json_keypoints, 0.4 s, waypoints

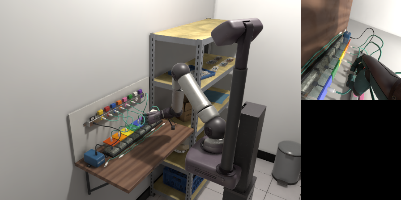R 592 -105 1002, 94 1 -35, 1 100 6, 0, tips 17 36 105, 19 56 107, 6 45 62, -10 43 56, -22 42 51. Base. Camera -328 1153 1854, 51 -76 -41, -83 -56 0
{"arm": {"points": [479.9, -106.6, 1043.8, 592.3, -115.1, 1001.5, 592.4, -95.2, 1002.7], "thumb": [17.1, 35.5, 105.2], "index": [19.1, 55.7, 107.3], "middle": [6.4, 44.9, 62.3], "ring": [-10.0, 43.2, 55.8], "little": [-21.7, 41.6, 51.0]}, "base": [0.0, 0.0, 0.000]}

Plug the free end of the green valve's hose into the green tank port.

{"arm": {"points": [552.5, -81.2, 1018.4, 667.7, -93.7, 985.5, 668.6, -73.8, 987.2], "thumb": [19.6, 50.7, 97.0], "index": [21.7, 41.4, 98.3], "middle": [6.4, 45.0, 62.2], "ring": [-10.1, 43.5, 55.6], "little": [-21.0, 40.7, 51.6]}, "base": [-0.2, 0.1, 0.000]}
